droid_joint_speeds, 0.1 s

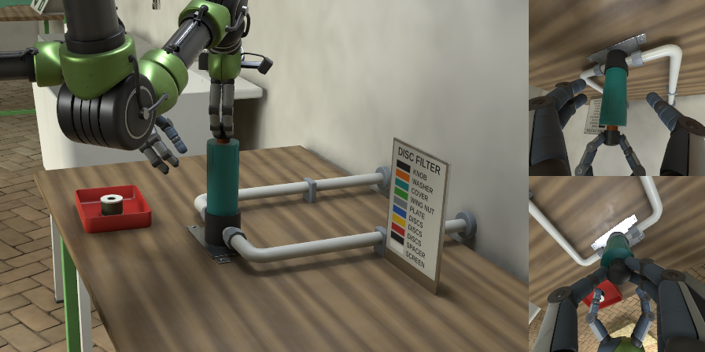R joints -30 5 109 12 -76 162, 474 27 227, 0 0 -100, -67 -75 0, 23, tips 0 -19 144, 12 20 146, -12 21 146. L joints -25 -29 121 -35 -50 -83, 406 92 168, 44 -43 -79, 70 71 0, 84, tips 0 51 145, 12 -50 146, -12 -50 146. Torso joints 733. Base. Camera -310 -1112 594, 58 75 -32, 80 -60 3

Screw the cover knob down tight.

[-0.05, -0.02, 0.02, -0.23, 0.06, 0.34, 0.94, 0.000, 0.000, 0.000, 0.000, 0.000, 0.000, 0.000, 0.000, 0.000, 0.00, 0.00, 0.00, 0.00, 0.00, 0.00, 0.33, 0.000, 0.000, 0.000, 0.000, 0.000, 0.000, 0.000, 0.000, 0.000, 0.000, 0.000, 0.000, 0.00]
